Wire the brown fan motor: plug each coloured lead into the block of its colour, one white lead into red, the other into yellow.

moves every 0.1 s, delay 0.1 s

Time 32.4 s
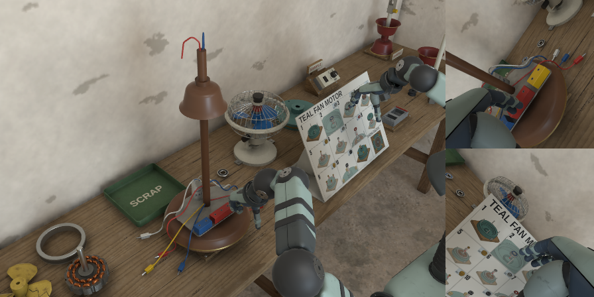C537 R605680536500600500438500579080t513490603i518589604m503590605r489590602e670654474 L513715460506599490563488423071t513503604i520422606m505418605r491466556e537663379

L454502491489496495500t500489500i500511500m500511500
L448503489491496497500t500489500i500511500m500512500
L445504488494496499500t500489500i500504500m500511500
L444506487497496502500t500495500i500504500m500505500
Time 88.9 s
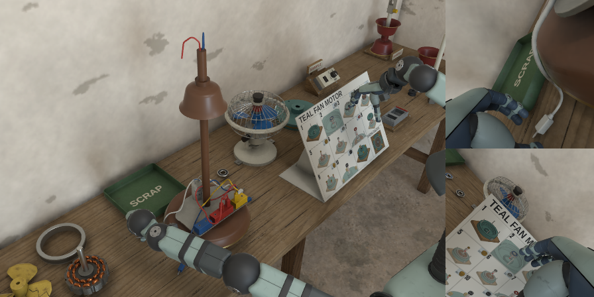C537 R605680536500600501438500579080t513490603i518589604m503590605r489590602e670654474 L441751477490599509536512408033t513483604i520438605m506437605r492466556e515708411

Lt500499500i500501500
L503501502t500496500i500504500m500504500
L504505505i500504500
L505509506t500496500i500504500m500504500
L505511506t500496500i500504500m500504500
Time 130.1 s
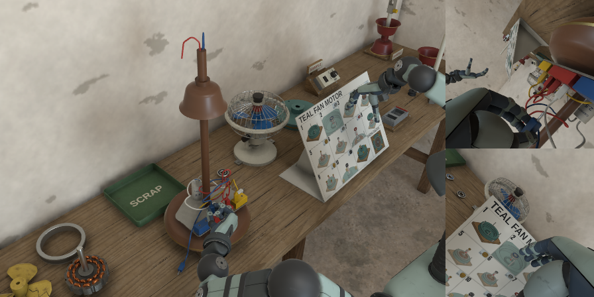C537 R604681536500600501438500578080t513490603i518589604m503590605r489590602e669654474 L494711459447503585415500447007t513470605i520450605m506451606r492464547e533667373

L492519514
L493510513
L495503510
L498500505
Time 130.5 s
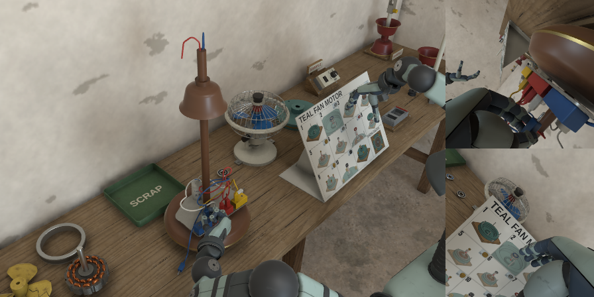C537 R604681536500600501438500578080t513490603i518589604m503590605r489590602e669654474 L490717465447503585415500447007t513470605i520450605m506451606r492464547e527672378

hold
hold
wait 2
L502499501
hold
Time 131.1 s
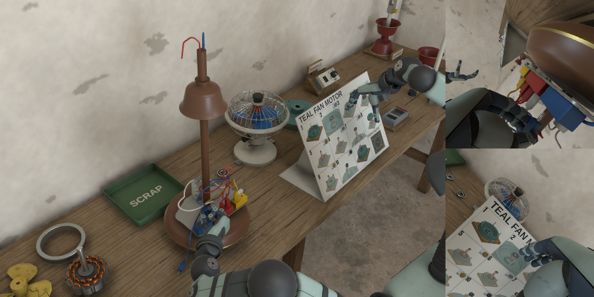C537 R604681536500600501438500578080t513490603i518589604m503590605r489590602e669654474 L490717465447503585415500447007t513470605i520450605m506451606r492464547e527672378

hold
hold
L502500499499500501500
L502501499498500501500
L502502500497500501500
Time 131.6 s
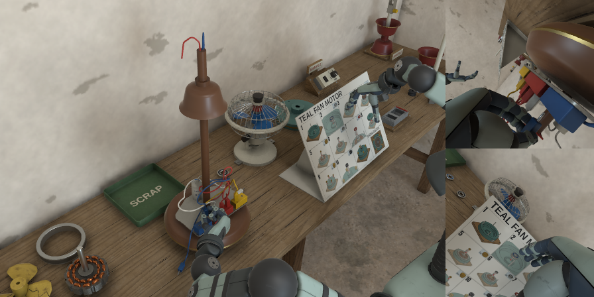C537 R604681536500600500438500578080t513490603i518589604m503590605r489590602e669654474 L490718465447504585415498447007t513470605i520450605m506451606r492464547e528671378

L502503500
L501503500499500501500
L501503500
L501503500
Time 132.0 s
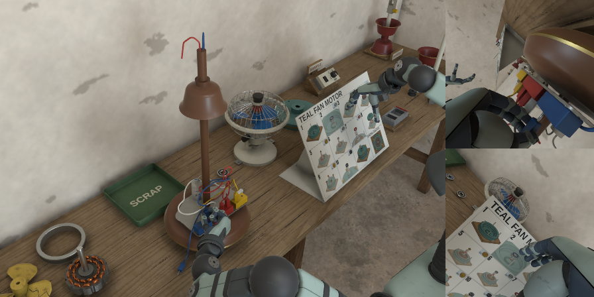C537 R604681536500600500438500578080t513490603i518589604m503590605r489590602e669654474 L491719465447506585415496447007t513470605i520450605m506451606r492464547e528671379

L501503500
L501502500
hold
hold
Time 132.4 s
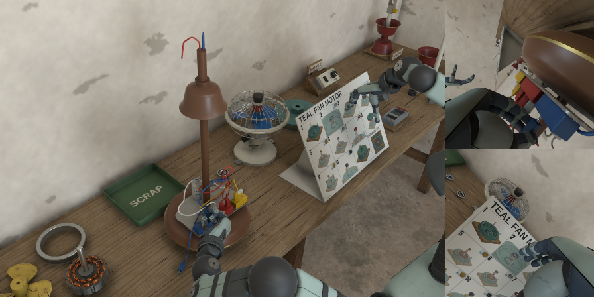C537 R604680536500600501438500578080t513490603i518589604m503590605r489590602e669654474 L491720466447505585415496447007t512470605i520450605m506451606r492464547e527672379

L500503499
L500505499
L500506499
L499508499t504482493i498508497m499510496
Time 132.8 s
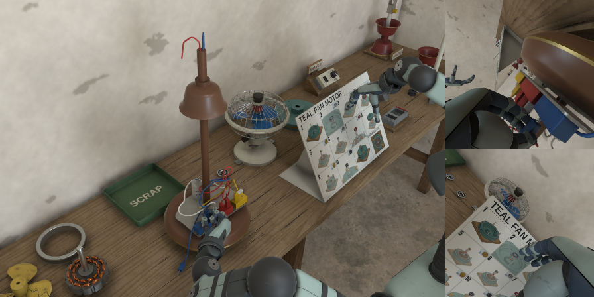C537 R604680536500600501438500578080t513490603i518589604m503590605r489590602e669654474 L491721465447505585415496448007t511470605i520450605m506450606r492464547e527673380

hold
hold
hold
L500502499t502491497i500504499m500505498
L500501499t500501500i501500500m501500500
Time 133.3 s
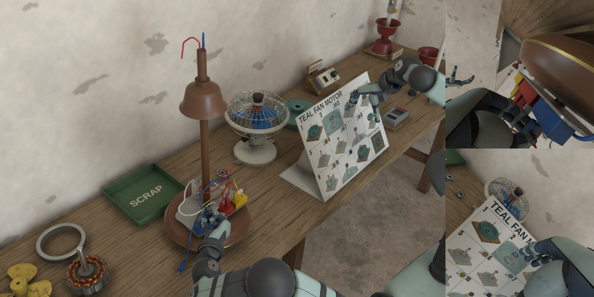C537 R604681536500600500438500578080t513490603i518589604m503590605r489590602e669654474 L491722465447505585415496448007t511470605i519450605m505450606r492464547e526673380

L501500499i500499500m500499500
L501497500499500499500
L499489501496500496500t501500500i499499500m499499500
L498483502493500492500t500501500i500499500m500499500
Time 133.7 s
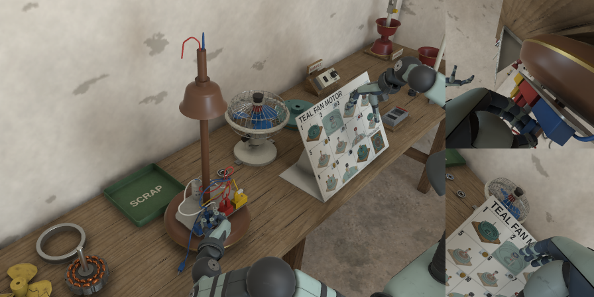C537 R603681536500600500438500578080t513490603i518589604m503590605r489590602e669654474 L490721466447508585415497448011t511472605i519448605m505449606r492464547e528671380

L500487501495499494500t500504500i500496500m500496500
L501495500i500496500
L500499500t500504500i500497500r500501502
Lt501501500i501500500m500500499r500501504
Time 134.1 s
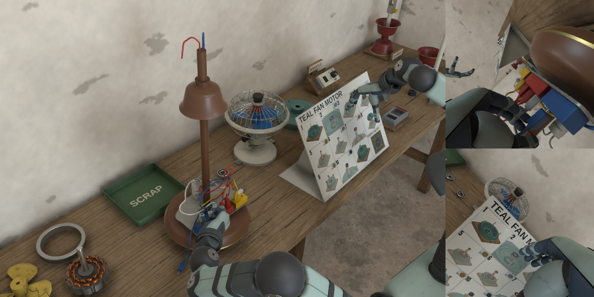C537 R604680536500600501438500578080t513490603i518589604m503590605r489590602e669654474 L490717466448516584415500447017t511475605i519445605m505445606r492464547e530669380

Lr500501504
Li501502500r500501505
Lt501494500i500503500m500505500r500501505
Lt501493500i500505500m500505500
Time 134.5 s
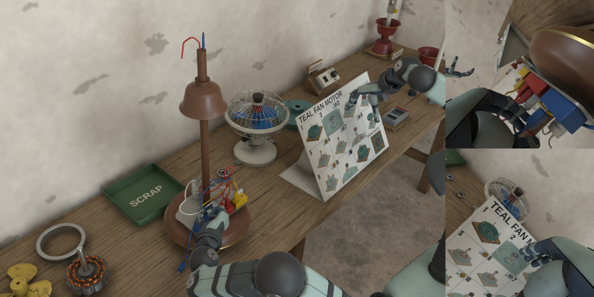C537 R604681536500600500438500578080t513490603i518589604m503590605r489590602e669654474 L490717466448516584415500447017t512475605i520446605m505446605r492466552e530669380

Lt500493500i500505500m500506500
Lt500493500i500502500m500506500
Lt500494500i500499500m500506500
Lt500495499m500506499
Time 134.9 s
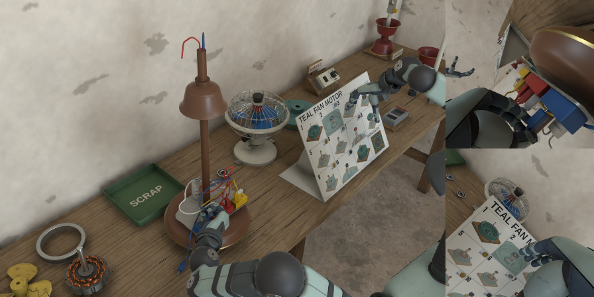C537 R604681536500600500438500578080t513490603i518589604m503590605r489590602e669654474 L490717466448516584415500447004t512468605i520449606m505453606r492466555e530669380

Lt500495498i499505499m500501499
Lt501489496i499509498m500504497r500500498
Lt501490497m500503498
Lr500500497
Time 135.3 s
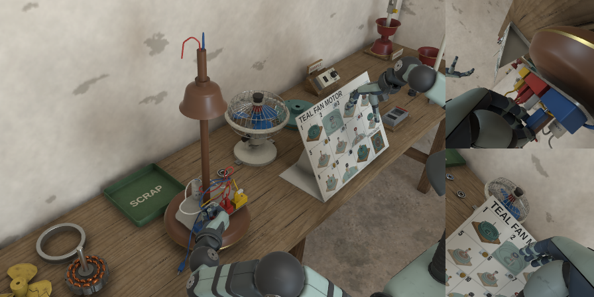C537 R604681536500600500438500578080t513490603i518589604m503590605r489590602e669654474 L490717466448516584415500447000t512465605i520449606m505456605r492466554e530669380

hold
L501501499r500500498
Lr500500498
L500502500
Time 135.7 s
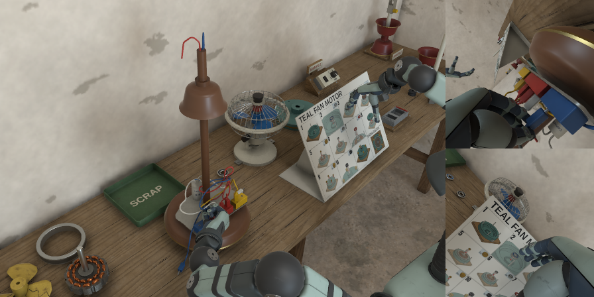C537 R604681536500600500438500578080t513490603i518589604m503590605r489590602e669654474 L490717466448516584415500447000t512464605i520449606m505456605r492466552e530669380

L499505500t502490496m500504498r500500498
L498508499t502488495i498509497r500500498
L498511499t503487495i498510497m499505498r500500498
L497513499499500500500t504485494m499506497r500499498
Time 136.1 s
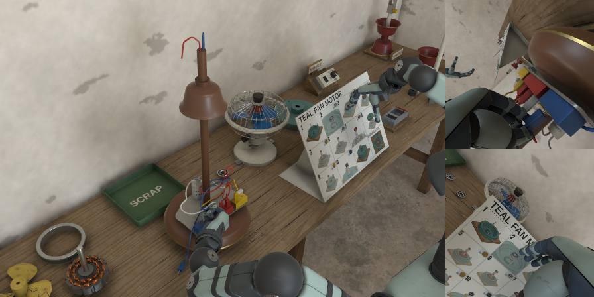C537 R604680536500600501438499578080t513490603i518589604m503590605r489590602e669654474 L490718466448515584415500447000t510463604i520449606m505457604r492466549e529670380

L496515499t505484494i498512496
L496517499t506484494m500506497
L496517498t508485494r499499499
L495514497
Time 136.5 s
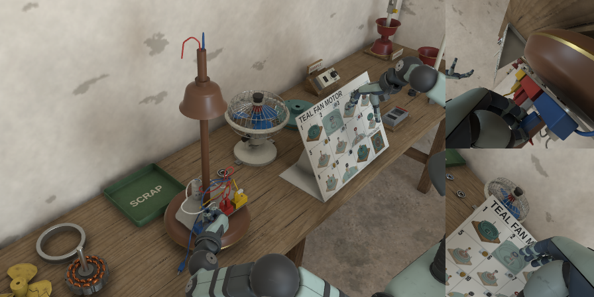C537 R604681536500600500438499578080t513490603i518589604m503590605r489590602e669654474 L489720467448513584415500448000t504461603i519449606m505457605r492465548e527672381

hold
hold
hold
L498510496
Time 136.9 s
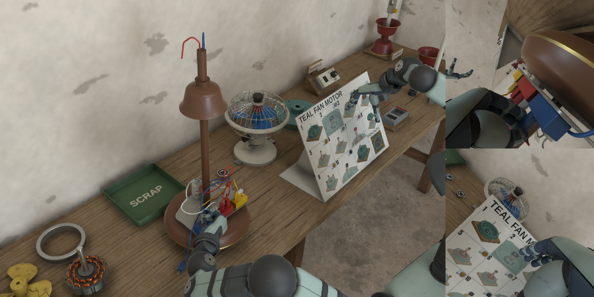C537 R604681536500600500438500578080t513490603i518589604m503590605r489590602e669654474 L488721467448514584415500448000t504461602i519449606m505457605r491465547e527673381

hold
L499503497t509489496i499511496m500505497r500499500
L501492499t509491497i499510497
L502487499t508492498i499509497m500504498
